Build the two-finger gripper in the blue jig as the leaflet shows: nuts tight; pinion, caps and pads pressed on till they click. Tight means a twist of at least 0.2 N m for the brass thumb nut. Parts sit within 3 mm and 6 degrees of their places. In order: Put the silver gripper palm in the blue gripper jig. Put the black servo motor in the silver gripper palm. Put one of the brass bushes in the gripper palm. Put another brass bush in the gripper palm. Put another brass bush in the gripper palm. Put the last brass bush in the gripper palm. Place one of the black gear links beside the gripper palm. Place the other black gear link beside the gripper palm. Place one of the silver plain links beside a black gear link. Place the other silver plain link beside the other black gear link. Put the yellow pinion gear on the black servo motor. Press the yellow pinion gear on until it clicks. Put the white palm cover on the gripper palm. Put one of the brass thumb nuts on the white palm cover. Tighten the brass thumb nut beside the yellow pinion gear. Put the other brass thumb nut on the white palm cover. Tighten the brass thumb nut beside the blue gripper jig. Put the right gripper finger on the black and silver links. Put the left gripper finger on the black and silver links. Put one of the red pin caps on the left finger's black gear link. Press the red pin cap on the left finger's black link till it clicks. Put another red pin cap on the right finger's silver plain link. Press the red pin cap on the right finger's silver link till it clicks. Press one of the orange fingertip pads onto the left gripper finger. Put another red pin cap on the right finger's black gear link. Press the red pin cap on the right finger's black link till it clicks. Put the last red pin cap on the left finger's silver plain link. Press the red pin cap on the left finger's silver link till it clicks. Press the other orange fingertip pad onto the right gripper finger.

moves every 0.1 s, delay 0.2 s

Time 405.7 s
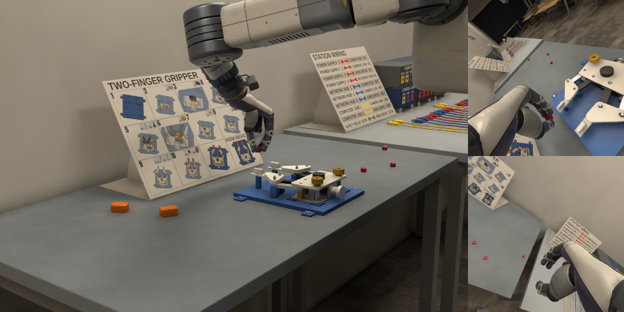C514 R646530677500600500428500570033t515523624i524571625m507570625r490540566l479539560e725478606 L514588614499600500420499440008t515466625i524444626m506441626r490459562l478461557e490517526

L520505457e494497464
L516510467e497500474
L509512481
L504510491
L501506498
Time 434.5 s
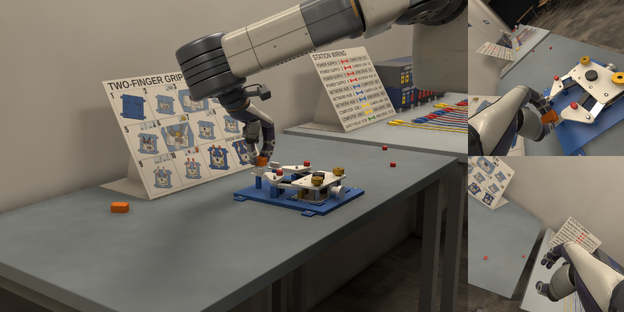C514 R646530677500600500428500570033t515523624i524571625m507570625r490540566l479539560e725477606 L513591602500600500433500426018t515470625i524437625m506438626r490459560l478460554e489529506

hold
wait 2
L499501499500498500500
L499502498500495500500
L499503498
L499503499
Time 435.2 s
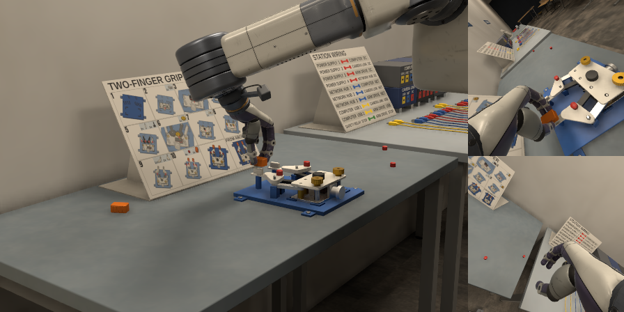C514 R646530677500600500428500570033t515523624i524571625m507570625r490540566l479539560e725478606 L513592602500600500434500425018t515470625i524437625m506438626r490459560l478460554e489529506

L500503500
L500504501
L500504501
L500505500
L500505499
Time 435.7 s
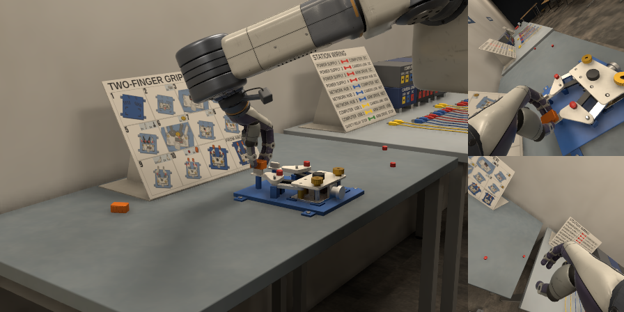C514 R646530677500600500428500570033t515523624i524571625m507570625r490540566l479539560e725478606 L513593602500600500436500423018t515470625i524437625m506438626r490459560l478460554e490530505

L500505499
L500504500
L500504501
L500503501
L500502500
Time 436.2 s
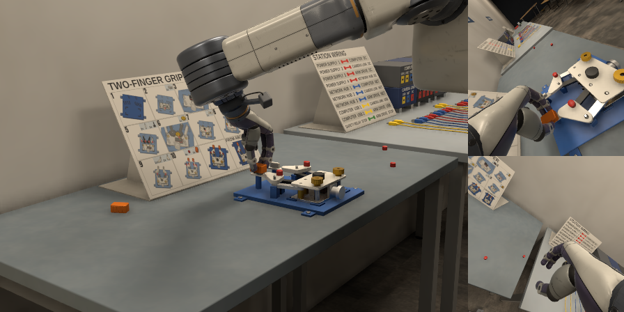C514 R646530677500600500428500570033t515523624i524571625m507570625r490540566l479539560e725478606 L513595601500600500436500423018t515470625i524437625m506438626r490459560l478460554e490531505

hold
hold
L500500500
hold
hold
Lt500485496i499507498m500506498
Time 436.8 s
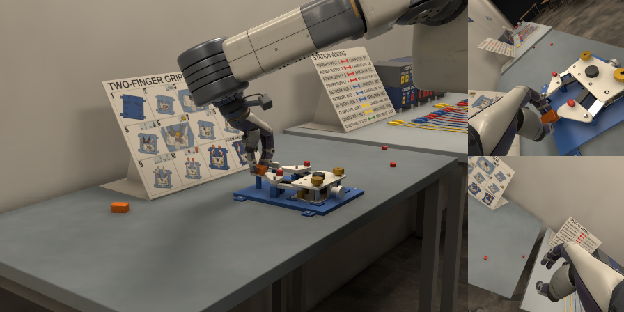C514 R646530677500600500428500570033t515523624i524571625m507570625r490540566l479539560e725478606 L513596601500600500436500423018t515470625i524437625m506438626r490459560l478460554e490531505

Lt501474490i498513496m500512495r500499499
L500501500t503465484i498517493m499517492r500499498l500499498
Li498517493
Li497518493m499518491r500499498l500499498
L500501500r500499498
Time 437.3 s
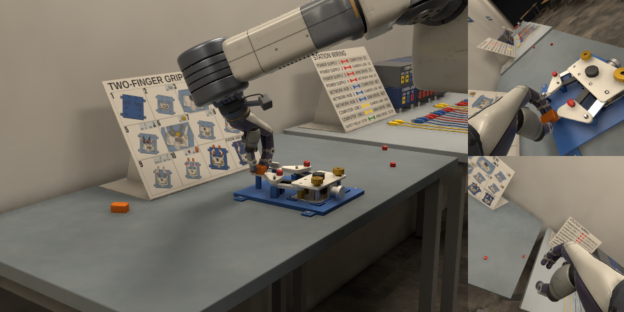C514 R646530677500600500428500570033t515523624i524571625m507570625r490540566l479539560e725478606 L513596601500600500436500423016t514469624i523437625m506437626r490458559l478460554e490531505

Ll500500499
hold
hold
L500502500
L500503500
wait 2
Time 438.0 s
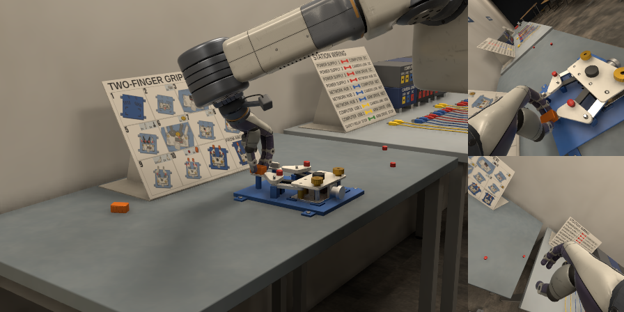C514 R646530677500600500428500570033t515523624i524571625m507570625r490540566l479539560e725478606 L513596601500600500436500423016t514468624i523438625m505438626r490457556l478459551e490531505

L500505500
L500508500
L500510500
L500512500
L500513500
Lt505465484
L499512499
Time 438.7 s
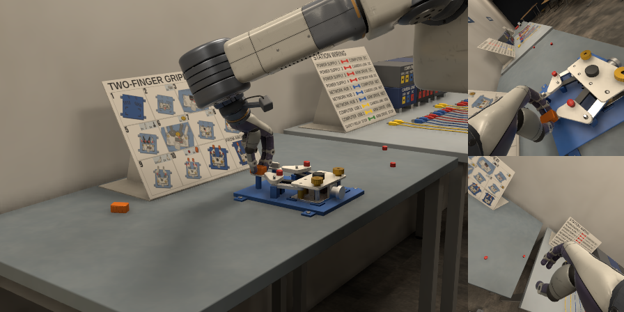C514 R647530677500600500428500570033t515523624i524571625m507570625r490540566l479539560e725477606 L513597602500600501437501423016t514469624i523438625m505438625r490457556l478459551e491532506

hold
hold
L499508499
L499504499
L499502499
L499501500
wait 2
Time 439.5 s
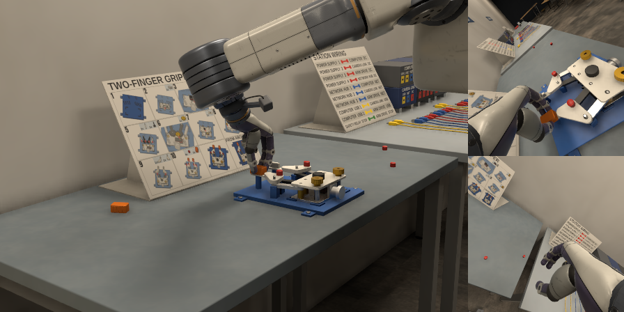C514 R646530677500600500428500570033t515523624i524571625m507570625r490540566l479539560e725478606 L513597602500600500436500423016t514469624i523438625m505438625r490457556l478459551e490532505

R498500499t501503500i500499500m500499500 Lt502482494i499509497m500509496
R494501498500499500500t501515497i499493499m499493498r500500498l500500498 Lt500501500i500501500m500501500
R485504493500496500500t500505499i500498499m500498499r500499500l500500499 Lt500502500i500498500m500498500
R475508489500493500500t501515496i499492498m500492498r500500498l500500498 L500501499t500503500i500496500m500496500
R465516483500491500500t500500501i500499500m500500501r500500501l501500501 Lt500505500i500494500m500494500r500501502l500500501
R458523480500489500500t501509498i500495499m500496499r500501498l501500499 L500498500t501504500i500494500m500495500r500501504l501501504
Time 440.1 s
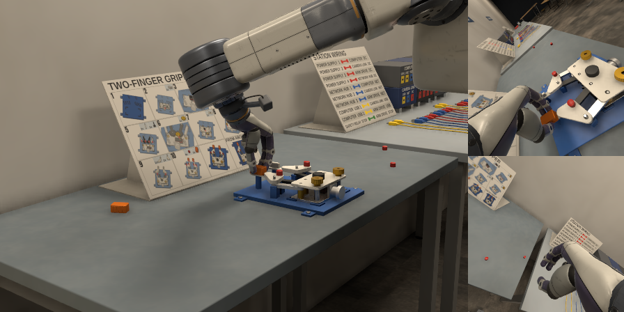C514 R644531676500600500427500568019t515532623i523566625m506566624r490540565l478539559e725478607 L513597602500600500436500423020t514472624i523437625m505437625r490457556l478459551e491532506

R456530478500488500500t499490503i501504502m500504502r500500502l500500501 L500495501i501498500m501497500l500501503
R454533478500488500500l500500501 L500489500t501500500r500501506l501502505
R455535478500488500500t499490502 L499479498500499500500m501500500
R456535479500488500500i500501500 L497468494r500501504l501501504
R462536481500490501500 L494460486500496500500r500500502e491477481
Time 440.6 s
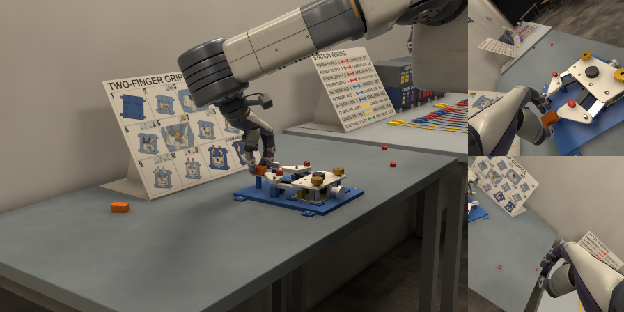C514 R625542667500600500416500554021t515530624i524566625m506566625r490540566l479539559e720481621 L513595601500600500436500423030t515476624i524431625m506431625r490459561l478460555e490531505

R469535485500492501500 L491458476500494500500r500500502
R480535489500495500500 L487456467500492500500
R490534494500497500500 L486456461500491500500
R497534498 L484455459500490500500
R500535500 L484456458500490500500
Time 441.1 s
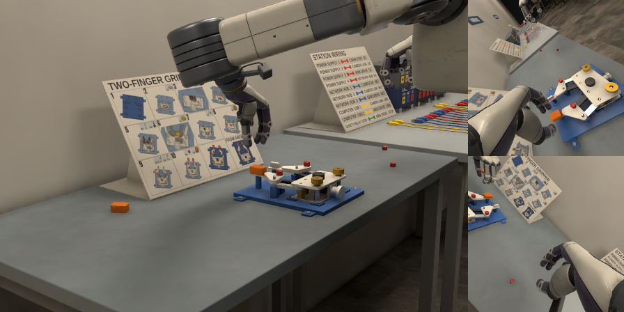C514 R608559659500600500409500541025t515527624i524567625m506567626r490540566l479539560e710492637 L509577593500600500442500418029t515475624i524431625m507431625r490459566l479461559e487521494

R500536500 L484456459500490500500
R500535500 L484457459499490499500
R500535500 L484457458499490499500
R501535500 L483457458499490500500
R500535500 L484457458500490500500
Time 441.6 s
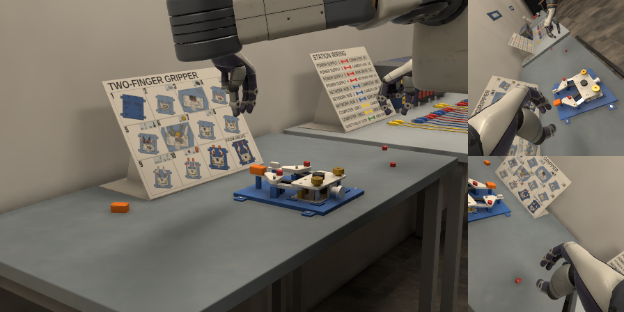C514 R607576658500600499408500540025t515527624i524567625m506567626r490540566l479539560e706497642 L502556573499600501457500410029t515475624i524431625m507431625r490459566l479461559e489510471

R500534500 L484457458500490500500
R500533500 L484462458499490499500
R500531500 L483470459499490499500
R500525500 L483482459499490500500
R500517500 L484492458500490500500
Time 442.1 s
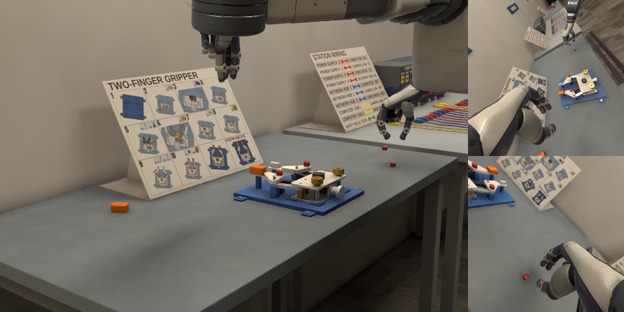C514 R607591658500600499408500540025t515527624i524567625m506567626r490540566l479539560e702504646 L495537555499600501471501404029t515475624i524431625m507431625r490459566l479461559e499501451

R500508500 L484498458500490500500
L484500458500490500500
L484500459500490500500e530494475
L484500458499490500500
L484500459500490500500
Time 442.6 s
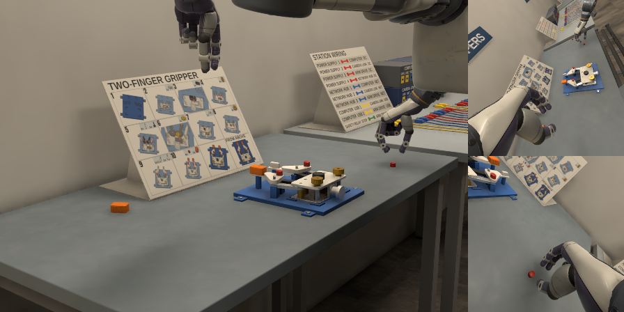C514 R607600658500600500408500540025t515527624i524567625m506567626r490540566l479539560e700508647 L486530533500600501489500401029t515475624i524431625m507431625r490459566l479461559e513495435

L484500458499490500500
L484500458500490500500
L484500458499490500500
L485501461500491500500
L486500466500492500500
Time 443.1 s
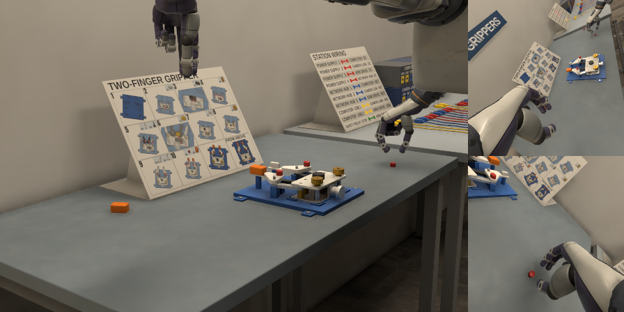C514 R607600658500600500408500540025t515527624i524567625m506567626r490540566l479539560e700508647 L478530513500600500506500400029t515475624i524431625m507431625r490459566l479461559e528492425

L490500476500494500500
L494500485499496500500e506503497
L497500493499498500500e502502499
Le500501500
hold
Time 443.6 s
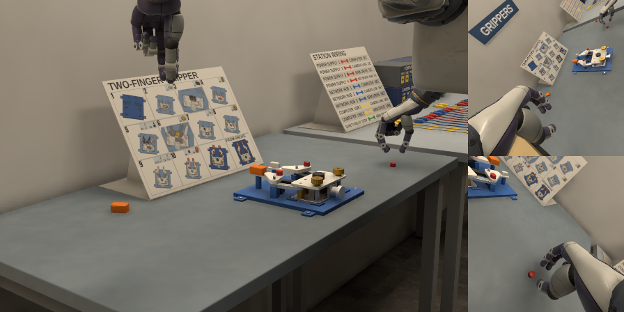C514 R607600658500600500408500540025t515527624i524567625m506567626r490540566l479539560e700508647 L473530498500600500518500402029t515475624i524431625m507431625r490459566l479461559e536491422

hold
R500500500
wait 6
R499500499
hold
hold
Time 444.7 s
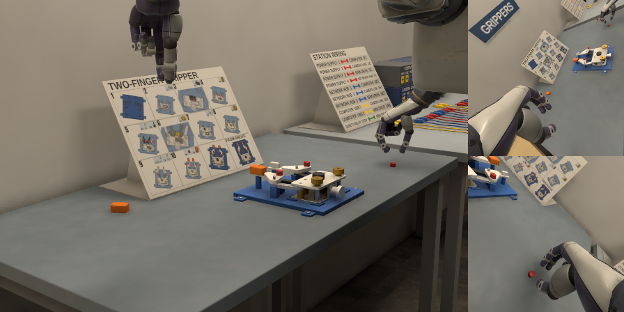C514 R607600658500600500408500540025t515527624i524567625m506567626r490540566l479539560e700508647 L473530497500600500519500402029t515475624i524431625m507431625r490459566l479461559e536491422

hold
R499504497
R498509494
R497512492
R496512493
R497511496
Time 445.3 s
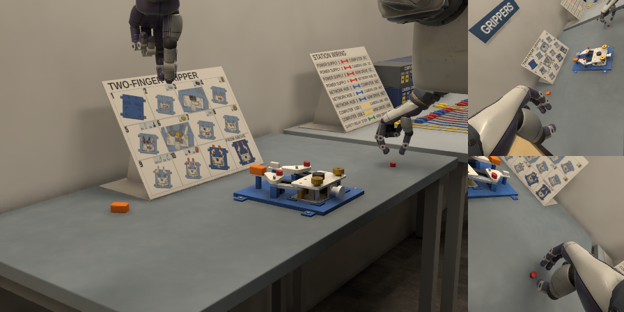C514 R607602657500600500408500540025t515527624i524567625m506567626r490540566l479539560e699509647 L473530497500600500519500402029t515475624i524431625m507431625r490459566l479461559e536491422

R499511498
R500510500
R501509500
R500507500
R500504500
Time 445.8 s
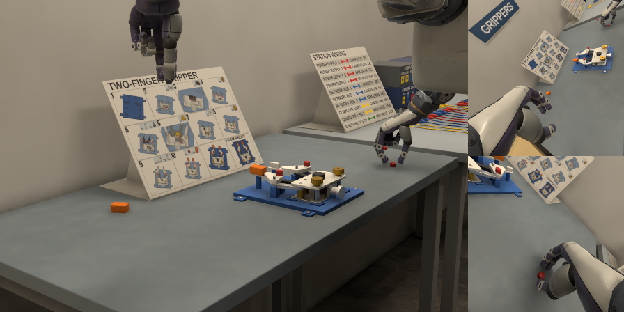C514 R606607655500600500408500540025t515527624i524567625m506567626r490540566l479539560e697513648 L472530497500600500519500402029t515475624i524431625m507431625r490459566l479461559e536491422

R499502500
R500501500
Re497498502
hold
hold
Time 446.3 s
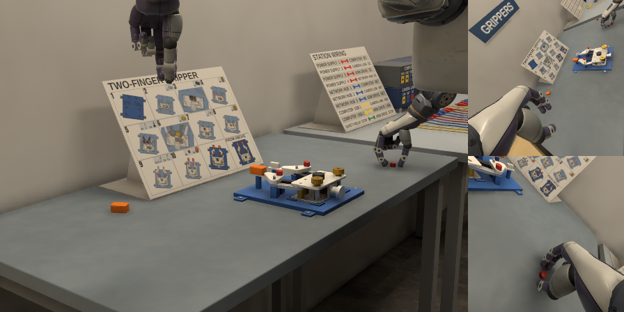C514 R605609655500600500408500540026t515527624i524567625m506567625r490540566l479539560e696514648 L473530497500600500519500402029t515475624i524431625m507431625r490459566l479461559e536491422

hold
hold
Rt501505500i500495500m500495500
hold
Rt500505500i500494500m500494500
Rt500505500i500494500m500495500
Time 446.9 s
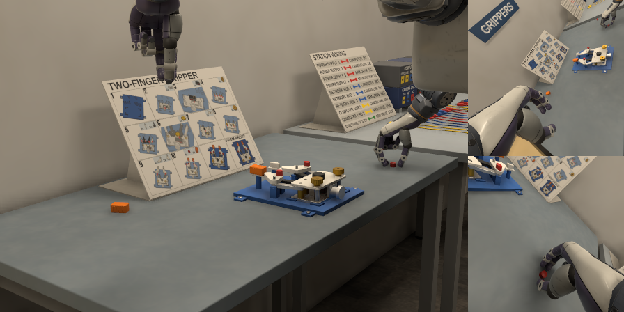C514 R606609655500600500408500540024t515527624i524566626m506566626r490540566l479539560e696513649 L473530497500600500519500402029t515475624i524431625m507431625r490459566l479461559e536491422

Rt500505500i500494500m500495500
Rt500505500i500494500m500494500
Ri500494500m500497500
Rt500503499
Rt500506498i499499499m500498498r500500499l500500499
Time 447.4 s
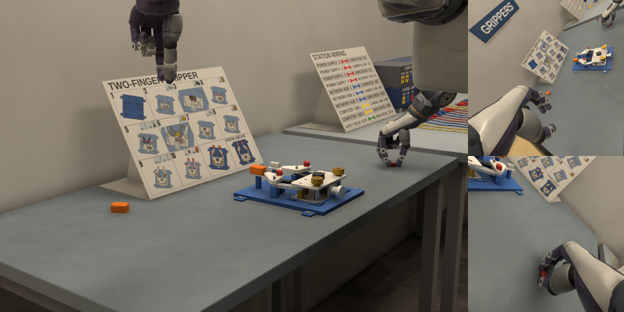C514 R606609655500600500408500540010t515532625i524556626m506558626r490540566l479539560e696513649 L473530497500600500519500402029t515475624i524431625m507431625r490459566l479461559e536491422

Rr500500497l500500498
hold
Rr500500498l500501498
hold
hold
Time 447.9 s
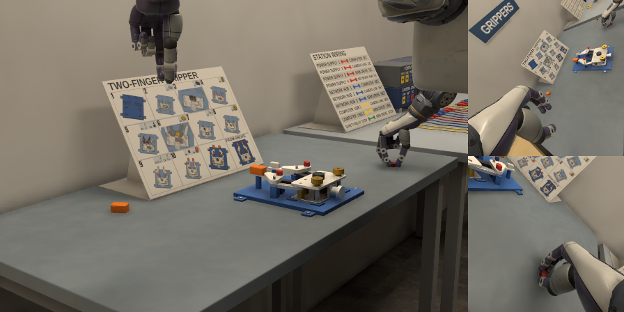C514 R606609655500600500408500540008t515533625i524555626m506558625r490540563l478540557e696513649 L473530497500600500519500402029t515475624i524431625m507431625r490459566l479461559e536491422

R500499501r500501499
R500497501
R499494500
R499490499
R497479498500499500500
R494468496500496500500
R484461489500491500500
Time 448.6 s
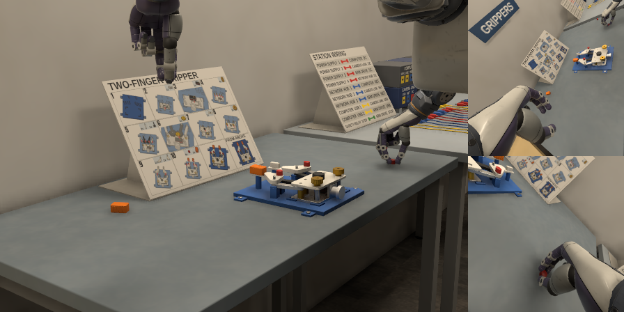C514 R605606655500600500408500540008t515534625i524555626m506558625r490541562l478540557e697512648 L473530497500600500519500402029t515475624i524431625m507431625r490459566l479461559e536491422

R474461481500486500500
R462468473500480500500
R455478469500476500500
R451490466500474500500
R450496465500473500500
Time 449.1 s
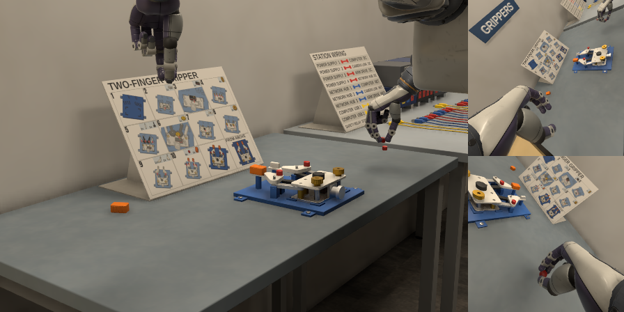C514 R596590648500600500403500524008t515534625i524555626m506558625r490541562l478540557e696509649 L473530497500600500519500402029t515475624i524431625m507431625r490459566l479461559e536491422

R450500465500473500500e447524519
R450500465500473500500e442521517
R450500465500473500500e439518514
R451500465500473500500e437515510
R451499465500473500500
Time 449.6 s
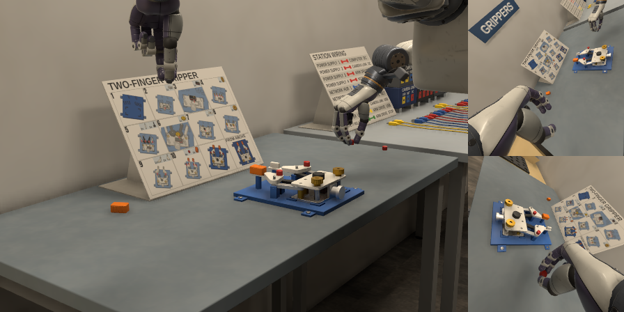C514 R570588630500600500403500475008t515534625i524555626m506558625r490541562l478540557e673521658 L473530497500600500519500402029t515475624i524431625m507431625r490459566l479461559e536491422

R451500465500473500500
R451500465500474500500
R453501467500475501500
R460505472500479501500
R470509479500484501500
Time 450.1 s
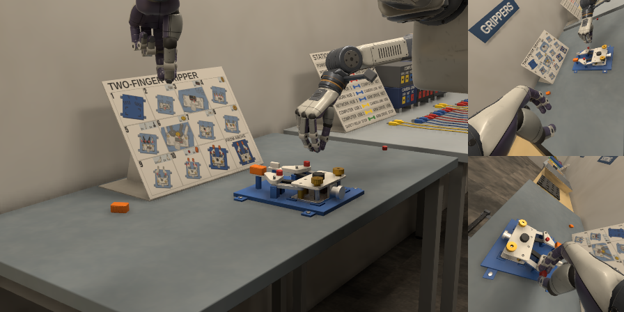C514 R547588613501600500424501435008t515534625i524555626m506558625r490541562l478540557e642527661 L473530497500600499519500402029t515475624i524431625m507431625r490459566l479461559e536491422

R483511488500490500500
R492510494
hold
R500502500500500501500
R500500500
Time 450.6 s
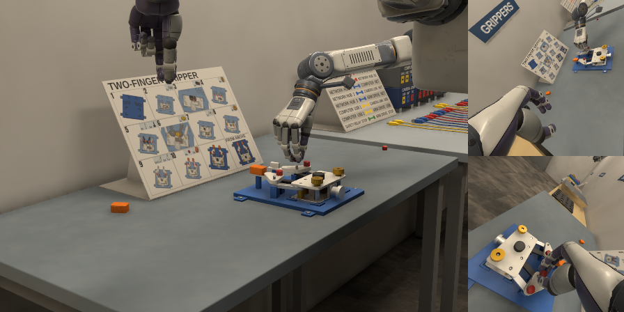C514 R536592605501600500438500421008t515534625i524555626m506558625r490541562l478540557e623532655 L472530497500600500519500402029t515475624i524431625m507431625r490459566l479461559e536491422

hold
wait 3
R500501500
R500502500
R499503500
R500503500
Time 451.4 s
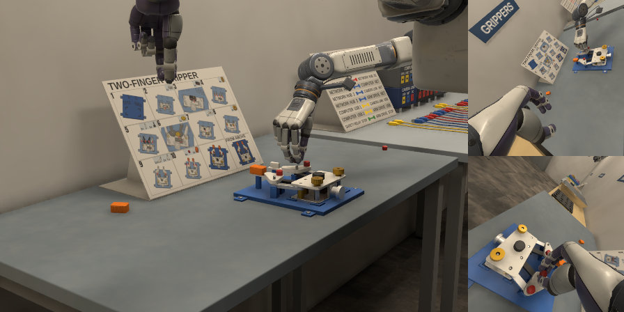C514 R536592605500600500438500421008t515534625i524555626m506558625r490541562l478540557e624532655 L473530497500600500519500402029t515475624i524431625m507431625r490459566l479461559e536491422

R500504500
R500504500
R500504500
R500504500
R500505500
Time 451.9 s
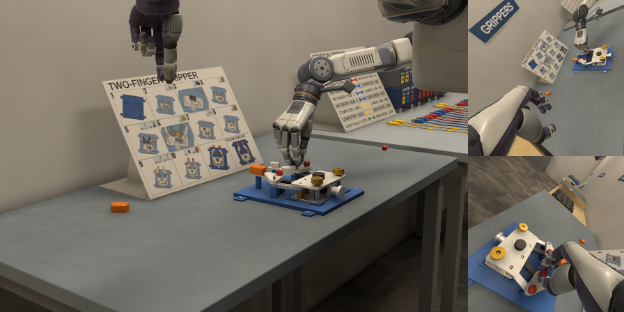C514 R535594605500600500438500421008t515534625i524555626m506558625r490541562l478540557e623533655 L473530497500600500519500402029t515475624i524431625m507431625r490459566l479461559e536491422

R500505500e498499500
hold
hold
hold
Rt499503500m500498500
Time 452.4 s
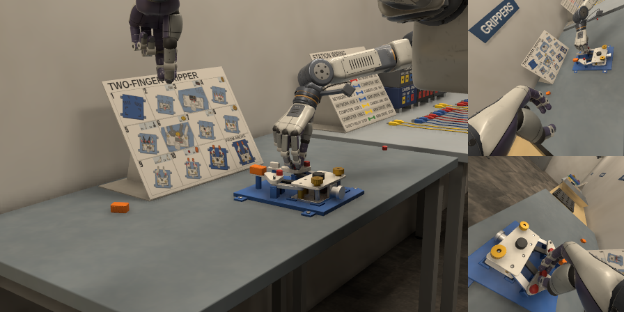C514 R536596605500600500438500421008t515534625i524555626m506558625r490541562l478540557e623533655 L473530497500600500519500402029t515475624i524431625m507431625r490459566l479461559e536491422

Rt500501500i500499500m500499500
Rt500499500i500501500m500501500
Rt500497500i500504500m500503500
Rt500495500i500506500m500505500
hold
Rt500499500i500505500r500500502l500500501
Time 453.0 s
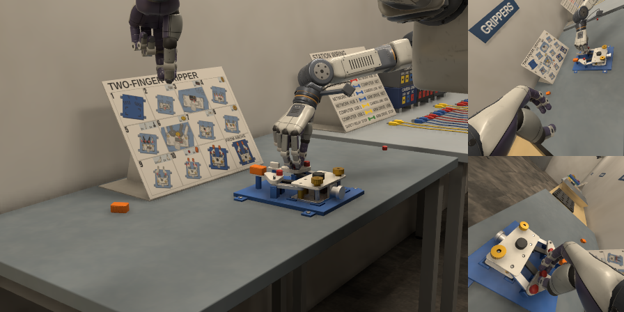C514 R536596605500600500438500421011t515532625i524557626m506560626r490541562l478540557e623533655 L473530497500600500519500402029t515475624i524431625m507431625r490459566l479461559e536491422

hold
Rl500500501
Rr500499502l500500501
hold
Rt500501500
Rl501499501
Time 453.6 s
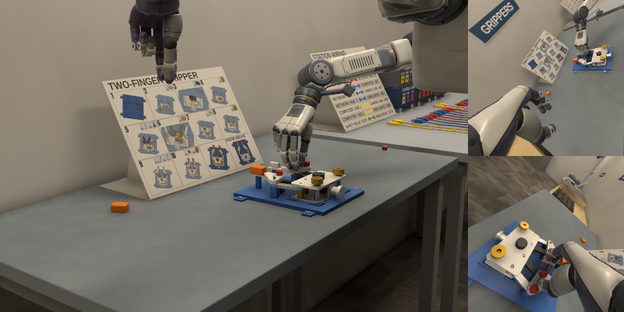C514 R536596605500600500438500421020t515529625i524564626m506564626r490540565l478540558e623533655 L473530497500600500519500402029t515475624i524431625m507431625r490459566l479461559e536491422

R500499500
R500498500
R500496500
R500494500
R499491500
R498490499
R496493496
